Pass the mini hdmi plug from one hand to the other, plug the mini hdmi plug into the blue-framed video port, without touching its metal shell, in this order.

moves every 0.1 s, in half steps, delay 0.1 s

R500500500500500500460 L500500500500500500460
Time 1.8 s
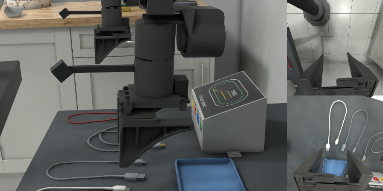C519 R490573393500600500484500599075 L465573541500600500483500599075

R504500509500500498460 L504498484497498497460
R509498523501498496460 L512498460490496489460
R512498536500496494482 L521498431484494484463
R511498546500496494500 L529496408479492478500
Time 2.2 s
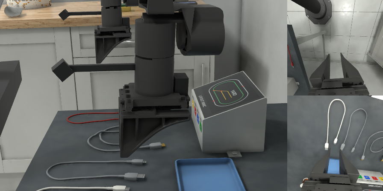C519 R491573395502600501483500599027 L466573536504600496482505598021

R510502550500496494500 L533496399475490475500
R512502550501496494500 L532494397473488475500
R514504553502496492500 L530494396471488474500
R516502553500498492500 L530492396471488474500
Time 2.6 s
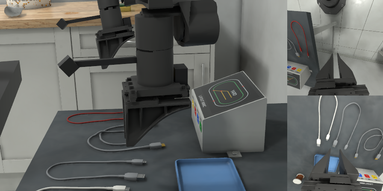C519 R493573406507600501480500598027 L474573514523595478477527593012

R514504553500498494500 L530492396471488474500
R514504553500496494500 L533490393471488474500
R512506550501496494500 L531490394471490476500
R513506549501496494500 L529490394473490477500
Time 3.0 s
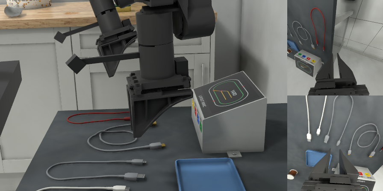C519 R496574416512599502478501598027 L480572494541584464476548584012

R513508549500496494500 L528496396473488477500
R512510550500496492500 L529502394473486475500
R511516548500496492500 L530502398473488477500
R512520544 L527502402473488477500
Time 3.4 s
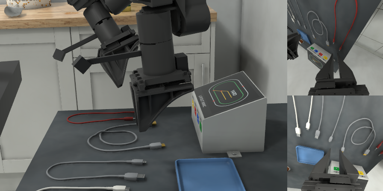C519 R498575426516599503475501597027 L486571474557568454479566572012

R515522539499498496500 L523500407474488479500
R516518533501498494500 L514502419478490482500
R515514524 L512500437483494487500
R510510517 L507500454488496491500
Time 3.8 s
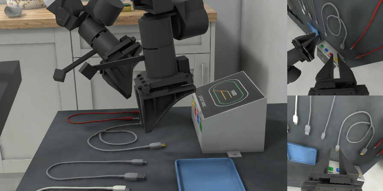C519 R500579432519598504474501597027 L491570458569552449484579559012

R506508510 L504502474
R503506505498498500500 L503502488
hold
hold
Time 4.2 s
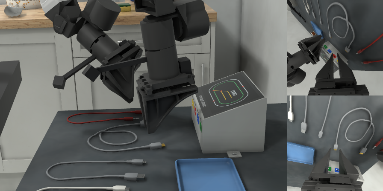C519 R501579433520598504473502596027 L491570455570549448485581557012

hold
R501512502
R503522503499500498500
R507534504
R507540504500502498500
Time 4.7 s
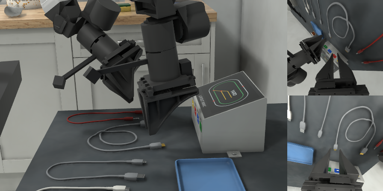C519 R502582434521598503474502596027 L491570455570549448485581557012

R505542505
R500536506
R501528502498500500500
R500518502
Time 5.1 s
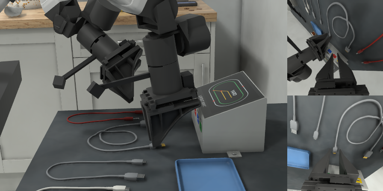C519 R503588435522598504474502597027 L491570455570549448485581557012

R498512501
hold
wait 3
R496510501500500502485
hold
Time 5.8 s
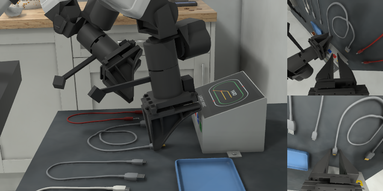C519 R503589435522597504474502597018 L491570455570549448486581557012

hold
hold
R496498501 L500500492496498499500
R496478501500502500497 L500496484493498496500
R496456501500506500500 L500492473490496491500
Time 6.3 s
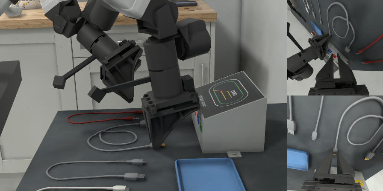C519 R503588435522598504474502597014 L491570454571548448486582556012

R500436502502508499500 L503490464484494490500
R503430503504512499500 L505492454481492487500
R501438504505514497500 L506492442479492486500
R499458504504514499500 L507496440483494487500
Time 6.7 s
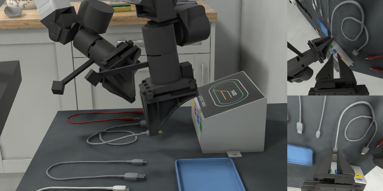C519 R502580434521598503480501598014 L492567447576537446490588547012

R500476502504512501500 L508502444486496490500
R502486500 L511504455489498493500
L510504469493498496500
L505502481
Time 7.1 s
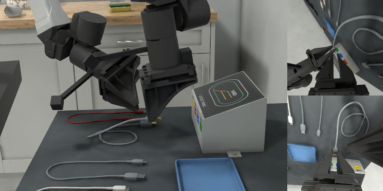C519 R502575435521598503487499599014 L494567437580527446495592538012

L502502490
hold
hold
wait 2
L502502492
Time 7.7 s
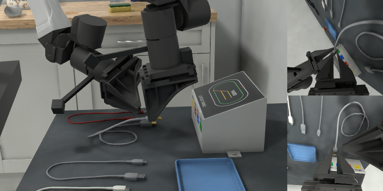C519 R502575435521598503487500599014 L494567435580525446495593537012

L503504486
L505510481500500502500
L505516479499500504500
L505520479
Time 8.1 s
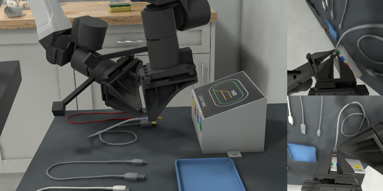C519 R502575435521598503487500599014 L495568432580526446495593536012

L504520483501498504500
L503516486
L502510490
L501506494500500500500
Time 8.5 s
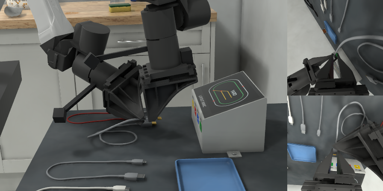C519 R502575435521598503487500599014 L496571430580527446493593537012

hold
hold
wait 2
L500504498500500500487
hold
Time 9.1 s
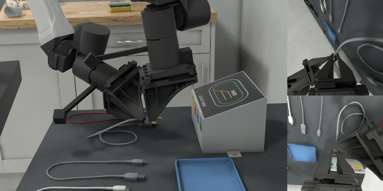C519 R502575435521598503487500599014 L496571429580527446493593537012

hold
hold
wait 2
R502496500500502498509
hold
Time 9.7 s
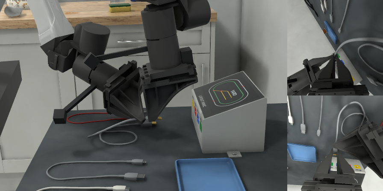C519 R502575435521598503487500599019 L496571429580526446494593536004

hold
R500496498
R501488496500500500500
R504474491500500502500
R517462482500502502500
R534458469500504500500
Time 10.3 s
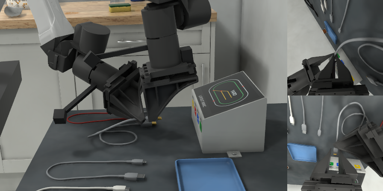C519 R502573434520598503487500599023 L496571429580526446494593536004

R544470457500506500500 L507506506500500500500
R541488452500506502500 L522506518499502498500
R531502458500506502500 L536510528499506496500
R520506470 L550516539499508496500
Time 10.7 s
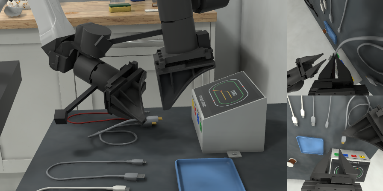C519 R510566427521598502491500600023 L497571431580526446494593536004

R511504482 L556518539499506496500
R506502493 L555516528500504498500
L544510515500504500500
L531506508
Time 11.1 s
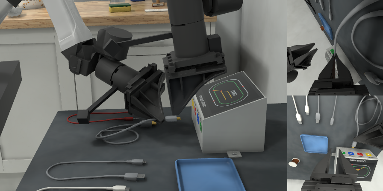C519 R513567423521598502492500600023 L507575437578525442498593536004

L519504505
hold
hold
L502504500
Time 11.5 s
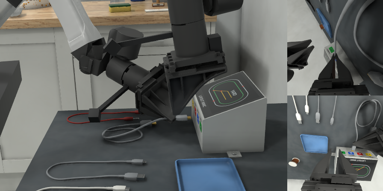C519 R513567423521598502492500600023 L512575438577524441498593536004

hold
R498504500
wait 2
L504506501
L506508501
L508506500
L510506500502502500500
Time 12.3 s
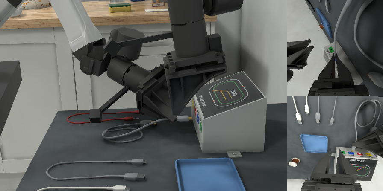C519 R513567423521598502492500600023 L512575438577525441498593536004

L513502499
L513502499
hold
L504504499
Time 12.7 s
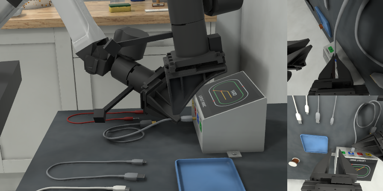C519 R513567423521598502492500600023 L514575438577525441498593537004

hold
L504504501
hold
hold
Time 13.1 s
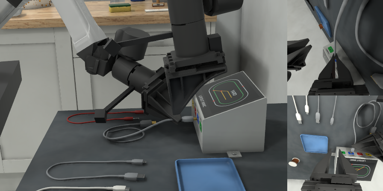C519 R513567423521598502492500600023 L515575438577525441498593537004

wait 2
L502502500
L504502501500500502500
L505504503
L507502504500498500500
L511500507500496498500
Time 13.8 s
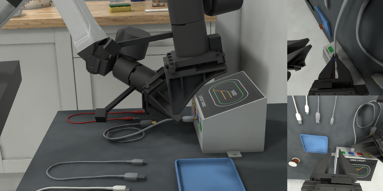C519 R513567423521598502492500600023 L515575438577525441498593536004

L520492511499494496500
L529484517500490494500
L530480520498488493500
L532480522
L533482523498488491500
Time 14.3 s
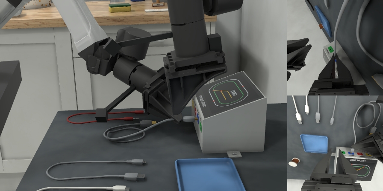C519 R513567423521598502492500600023 L516575439577525441497593536004

hold
hold
L558466548499476487500
L582454574499464481500
L599442589496456476500
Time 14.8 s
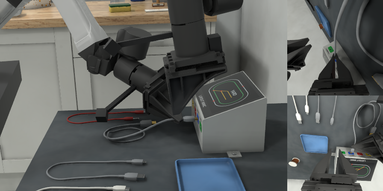C519 R513567423521598502492500600023 L516575439577525441497593536004

L615428601495448472500
L628410608492444465500
L636392616491440461500
L646374633488434456500
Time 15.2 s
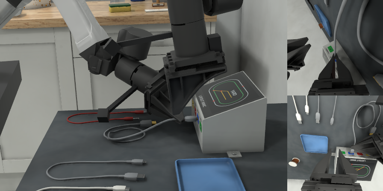C519 R513567423521598502492500600023 L518575440578524443498593536004

L656358652487426451500
L668342670486418447500
L677330684485412445500
L676328686484410442500
L677328684
L677326684
hold
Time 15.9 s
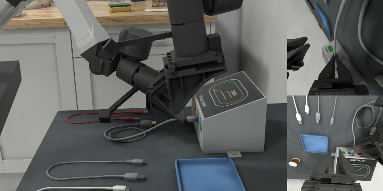C519 R513567423521598502492500600023 L519575441578524443497593536004

R500500500500500500500 L500500500500500500500
hold
hold
hold
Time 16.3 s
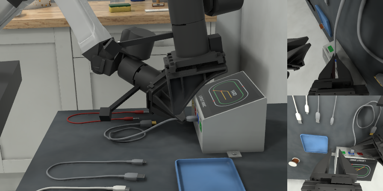C519 R513567423522598502492500600023 L517575439575525439498593536004

hold
L496516499504494501500
L479532486506500508500
L482532491
L485530494
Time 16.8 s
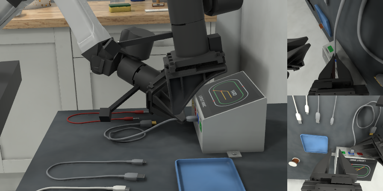C519 R513567423522598502492500600023 L516576437575525439498593536003

L500518508505492503500
L516508520504486499500
L517506521504486499500
L514506518
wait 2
L515506516504488499513
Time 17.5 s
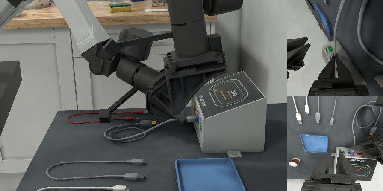C519 R513567423522598502492500600023 L517575438577525441498593536003

hold
hold
hold
L511494521
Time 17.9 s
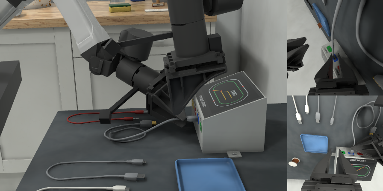C519 R513567423522598502492500600023 L517576439577526442497593537017

L509484531501492496500
L503474544
L497460555500494498500
L490452555
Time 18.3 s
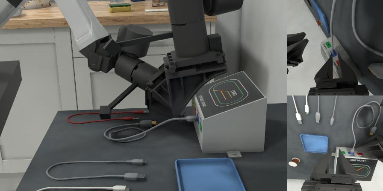C519 R513567423522598502492500600023 L517573446579526445496593538016

L485446550500498498500
L481450543
L481458536
L485470527
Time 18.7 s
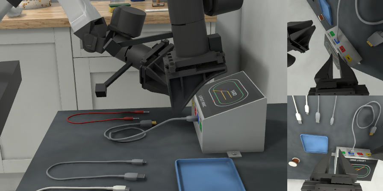C519 R513567423522598502492500600023 L514563454580525445497593538016

L489478518
L493484513
hold
hold
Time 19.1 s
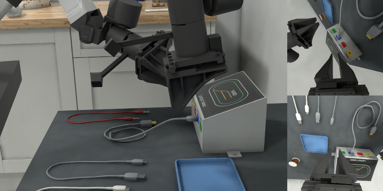C519 R513567423522598502492500600023 L512561457580525445497593538016

hold
hold
hold
hold
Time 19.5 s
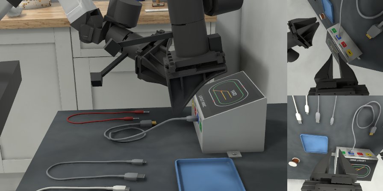C519 R513567423522598502492500600023 L512561457580525445497593538016

hold
hold
hold
hold
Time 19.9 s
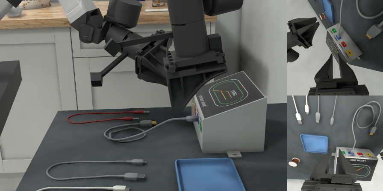C519 R513567423522598502492500600023 L512561457580525445497593538016

done
